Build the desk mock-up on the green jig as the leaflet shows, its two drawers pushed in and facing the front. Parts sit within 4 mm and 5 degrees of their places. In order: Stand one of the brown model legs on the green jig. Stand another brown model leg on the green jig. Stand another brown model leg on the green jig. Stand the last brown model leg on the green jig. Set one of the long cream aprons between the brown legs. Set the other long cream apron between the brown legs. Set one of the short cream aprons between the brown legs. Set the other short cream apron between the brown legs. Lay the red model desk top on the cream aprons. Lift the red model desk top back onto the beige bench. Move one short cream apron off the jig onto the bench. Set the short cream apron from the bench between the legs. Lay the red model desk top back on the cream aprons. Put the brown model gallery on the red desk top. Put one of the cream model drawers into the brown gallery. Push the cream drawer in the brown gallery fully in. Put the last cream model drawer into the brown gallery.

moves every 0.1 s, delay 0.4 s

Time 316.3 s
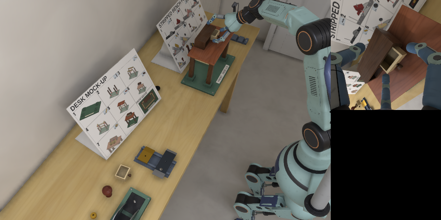C553 R561730542439573531564568466087t500448647i545526647m456526647e626657444

R510502516
R503501513
R495499509
R492499507
R491499506
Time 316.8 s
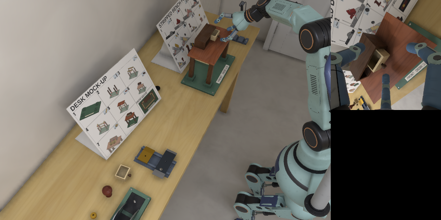C553 R570731548439573530565568465087t500448647i545526647m456526647e628659448

R490499506
R491499505
R493499504
R495499503
hold
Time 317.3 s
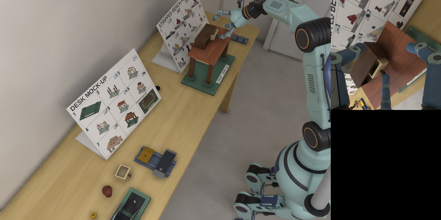C553 R566731552439574530565568465088t500448647i545526647m455526647e627662452

R499500500
hold
hold
R503497499
R506494496500500499500t500504500i497498500m504498500
R508490492501498498500i496498500m504497500
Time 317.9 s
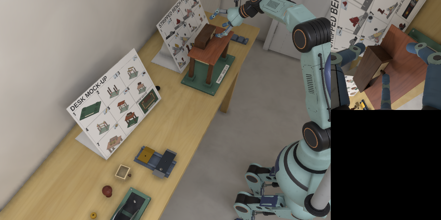C553 R564730553439573530565568465088t500448647i545526647m455526647e626663453

R507488489503495498500i497499500m503498500
R500489486506492496500t500504499i495497499m505497499
R492491485507489494500t500500499i499500500m500500499
R487492484508486492500t500499500m499501500
R485493484509486492500i502501500
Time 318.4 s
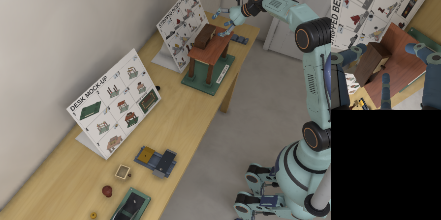C553 R567727550440574530567567469081t500452647i542524647m458524647e627660450

R485494484509486493500
R485494483509486493500
R485494484509485493500
R485494484509485493500
R485495484508486494500
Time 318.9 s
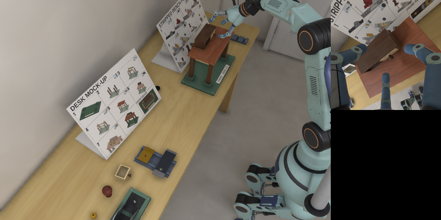C553 R561722541442577528580560498080t500452647i541524647m458524647e626657443

R485496484508486494500
R485497484509485493500
R485497484509485493500
R485497484509485494500
R485498484509485494500
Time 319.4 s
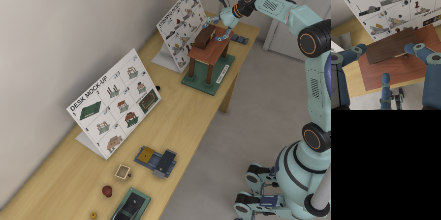C553 R553720532445579526583548530081t500452647i542524647m458524647e624655438

R486499485508486494500
R486499485508485494500
R486499485509485494500
R485499485509485494500
R485500484508485494500
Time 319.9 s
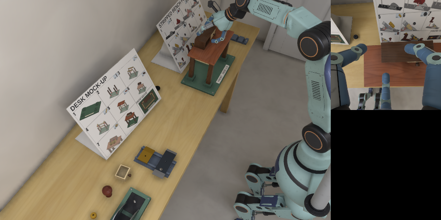C553 R544718522448581525573528562081t500452647i542524647m458524647e622653434

R486500485508485495500
R486500485508485495500
R485500485509485495500
R485501485509485495500
R486501485508485495500
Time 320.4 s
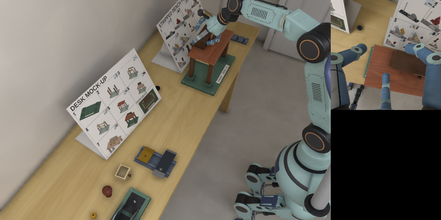C553 R537718514449583524556510582081t500452647i542524647m458524647e621653431

R486501486508485494500
R486501486509485494500
R486502485509485495500
R487502485508485495500
R487502485508484495500
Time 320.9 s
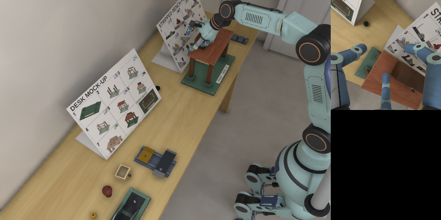C553 R529718506451584524531491595081t500452647i542524647m458524647e619653429

R486503485508484495500
R486503485508485495500
R487503486509485495500
R487504485509484495500
R487504485508484495500
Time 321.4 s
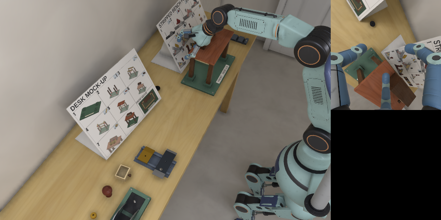C553 R522720498452585524500473596081t500452647i542524647m458524647e616653427

R487504485508485495500
R487504485509485495500
R488504485509485496500
R488504485508484496500
R488504485508484495500
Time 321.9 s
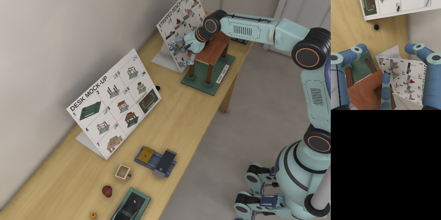C553 R515722490453585524470459586081t500452647i542524647m458524647e614654425

R488505485508485495500
R488505484508485495500
R489504484509485495500
R488505483509484496500
R489505484508485496500
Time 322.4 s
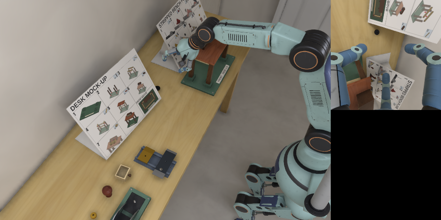C553 R508724481454585524443450566081t500452647i542524647m458524647e611654423

R493503491
R498501497501497499500
R500500500500499500500
hold
R499500499500499500500
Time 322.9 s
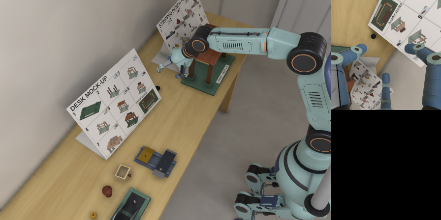C553 R502726473454585525426447542081t500452647i542524647m458524647e609655421

R495503493504494498500
R491505487507488496500
R489506483508485495500
R488506482509484496500
R489506483509484496500
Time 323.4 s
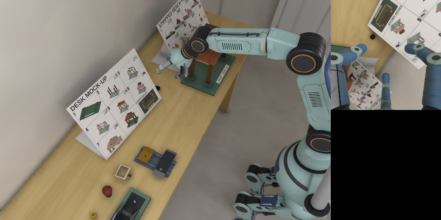C553 R502727472454585525423447537081t500452647i542524647m458524647e608655421

R489506483509484495500
R489506483508485495500
R490507483508485496500
R490507483509484496500
R490507482509484496500
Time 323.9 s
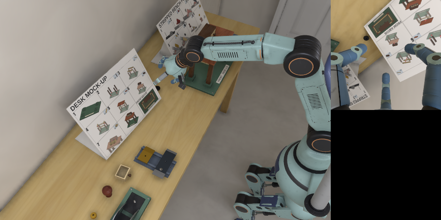C553 R496730463453585526413451504081t500452647i542524647m458524647e605657419

R490507482509485496500
R490507483509485496500
R490507482508484495500
R491507482508484495500
R491508482509485496500
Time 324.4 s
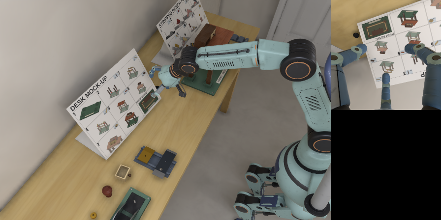C553 R490734452452584527414462467081t500452647i542524647m458524647e601658417

R491508482509485496500
R491508482509485496500
R492508482509485496500
R492508482509485496500
R492508481509484496500
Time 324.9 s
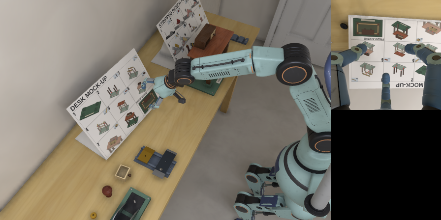C553 R485738443452584527424475440081t500452647i542524647m458524647e597660414

R492509481508484496500
R492509481508485496500
R491509482509485496500
R492509481509485497500
R492509481510484497500
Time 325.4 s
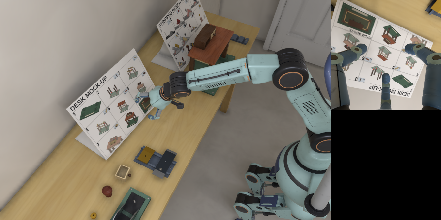C553 R481742433450583526444493418081t500452647i542524647m458524647e594663411

R492509481510485496500
R492509481509485496500
R492509481509485497500
R493510480509485497500
R493511480510485496500
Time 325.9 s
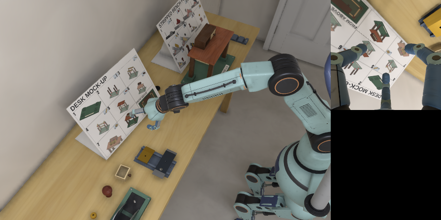C553 R476747422449581527470512405081t500452647i542524647m458524647e590666407

R493510481510485496500
R493510481509485497500
R493509481509485497500
R494509481510485497500
R494510480510485497500
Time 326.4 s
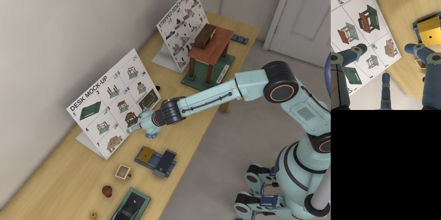C553 R472753412447580527499531405081t500452647i542524647m458524647e586669403

R494510480510485497500
R494510480510485497500
R494511480510486497500
R494510480510486497500
R495510480510485497500
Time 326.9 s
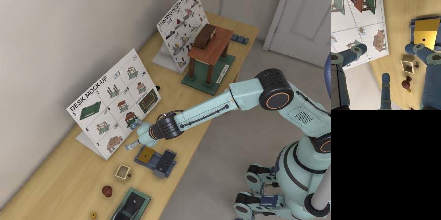C553 R468759400443578526531549418081t500452647i542524647m458524647e582673398

R495510481510485497500
R495511479511485497500
R495511480511485498500
R495511480510485498500
R495510481510486497500
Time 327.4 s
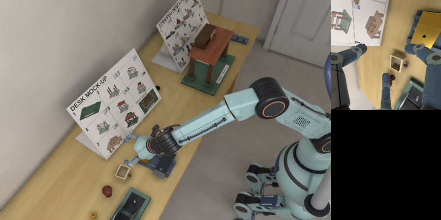C553 R466764389441577525554561441081t500452647i542524647m458524647e578677393

R496510482509487498500
R497508486507491499500
R499504492504495499500
R500502497502497499500
hold
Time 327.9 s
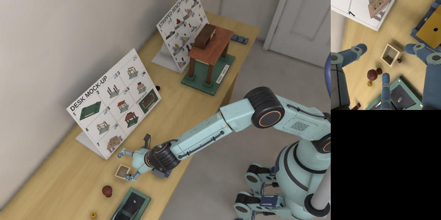C553 R463770378438575523568567469081t500452647i542524647m458524647e575682388

hold
hold
R498503500
R497506500
R494511501500499500500
R491516502
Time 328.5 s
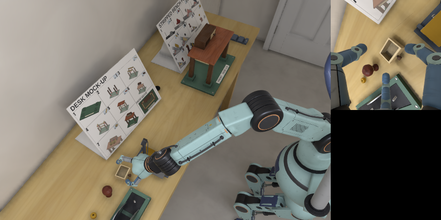C553 R463771377438574523570567474081t500452647i542524647m458524647e575683387

R489518504
R489516504
R491511503499499501500
R494506502
R498502501500500500500
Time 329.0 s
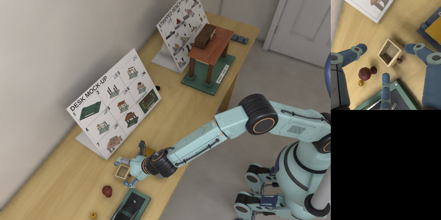C553 R458778378438575523570567474081t500452647i542524647m458524647e571689387

R500501500
hold
Rt500506500i495497500m505497500
Rt500512500i490494500m510494500
Rt500501500i499499500m501499500
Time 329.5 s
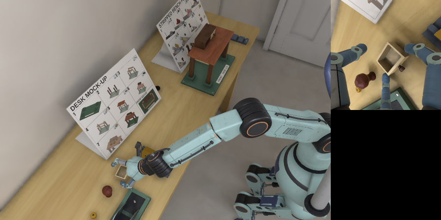C553 R456781378437575522570567474081t500452647i542524647m458524647e569693387

Rt500505499i494496499m506496499
Rt500509498i488493497m512493497
Rt500514497i484491496m516491496
hold
hold
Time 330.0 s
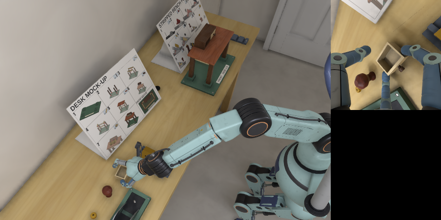C553 R456781378437575522570567474068t500458647i536521646m464521647e569693387

Rt500494503i498503501m502503501
Rm503503501
Rt500494502i497504501m503504501
Ri495503500m505502500
Ri494502500
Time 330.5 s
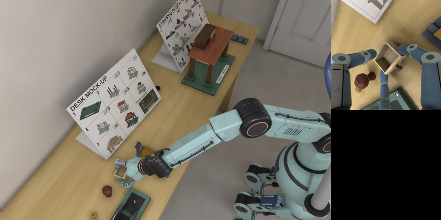C553 R456781378437575522570567474054t500470644i534515646m466515646e569693387

Rm506500499
Ri493500499m507500499
R500495500i493499499m507499499
R500489501m508499498
R501481506i492498498
R504475513501500501500m509498498
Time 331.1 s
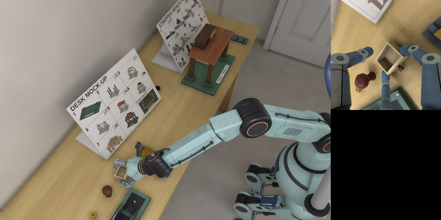C553 R456781378437574522570567474061t500464646i534520648m466520647e569693387

R509475526502501501500i491498498
R513479537503502500500i490498498m509497498
R516483543503501500500m510497498
R518486546503501501500i490497497
R519488547502501501500i489497497m511497498
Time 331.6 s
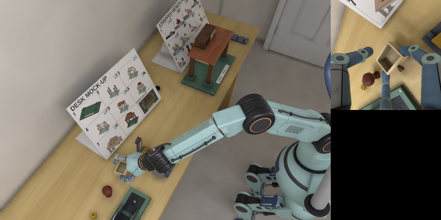C553 R458770385436573524569568475060t500464646i534519647m466520647e573685390

R520489546502500500500
R521488546502500500500i489498498m512497498
R522488546502500501500i488498498m513498498
R523487546501500502500m513498497
R522487545m514498497
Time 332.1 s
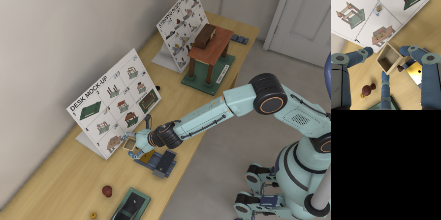C553 R467763407436571528568570477059t500464646i533518647m466518647e582673402

R523486545499500502500i487498497
R524485545499500502500m514498497
R525485544499501502500i486497497m515498497
R525486543499501503500
R527485542498501503500i485497496m515498496
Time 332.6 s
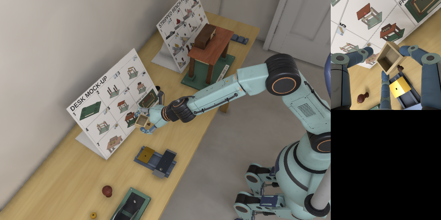C553 R478756433434569529566572479059t500464646i534518647m467518647e593663412

R529485541498501503500m516498496
R531485540499502503500i484497496
R532485538499502503500
R534484536499502504500i483498496m517498496
R536484533499502504500
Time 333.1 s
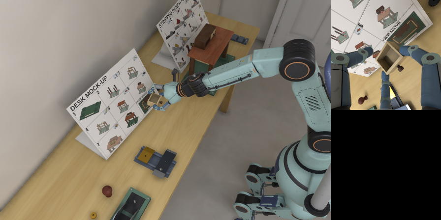C553 R492748457430566527562575476059t500464646i534518647m467518647e605656419

R538483530500502503500
R539483528500502503500i482497496m518498496
R540483527501502503500
R541484526501503502500i481497496m518498495
R542484526501503501500m519498495
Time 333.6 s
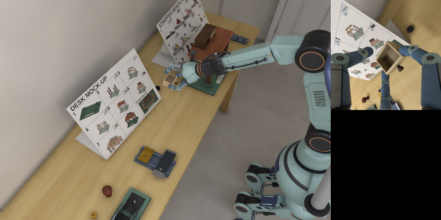C553 R513738479426561528555579472059t500464646i533518647m467518647e618650420

R541485526501503501500
R541487528502503500500i480497495
R541490529502504499500m520497495
R539494531501505498500
R537499534501505497500i479497494
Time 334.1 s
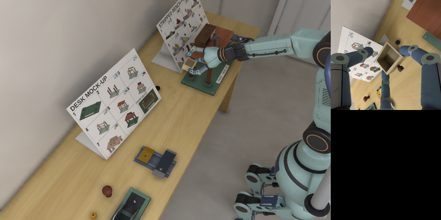C553 R533729492425558532550581471059t500464646i533518647m467518647e629646417

R534504537500505497500m520497494
R529508537500505497500i478497494m521497494
R520509534500505497500
R510510527
R501508516500502499500i477497494m522497494
